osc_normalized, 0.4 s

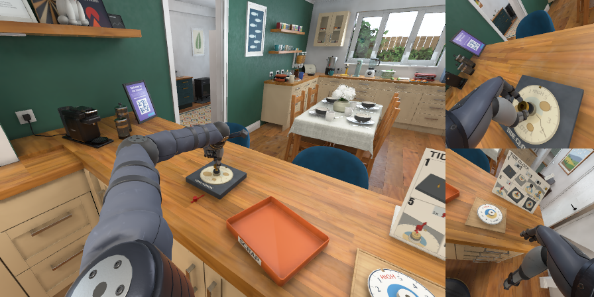R 368 -49 243, 0 0 -100, 100 0 0, 96, tips 15 -12 123, 21 106 124, 4 106 125, -13 107 122, -28 104 102. L 450 768 86, 0 0 -100, -23 -97 0, 11, tips 16 -28 125, 15 -63 126, 7 -45 63, -10 -43 56, -22 -41 51. Camera 95 81 548, 44 78 -45, 87 -49 0

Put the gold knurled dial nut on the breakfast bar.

[0.000, 0.000, 0.000, 0.000, 0.000, 0.000, -1.00, 0.000, 0.000, 0.000, 0.000, 0.000, 0.000, 0.000, 0.000, 0.000, 0.000, 0.000, 0.000, 0.000, 0.000, 0.000, 0.120, -0.211, 0.090, 0.000, -0.002, -0.103, 1.00, 0.000, 0.000, 0.000, 0.000, 0.000, 0.000, 0.000, 0.000, 0.000, 0.000, 0.000, 0.000, 0.000, 0.000, 0.000]
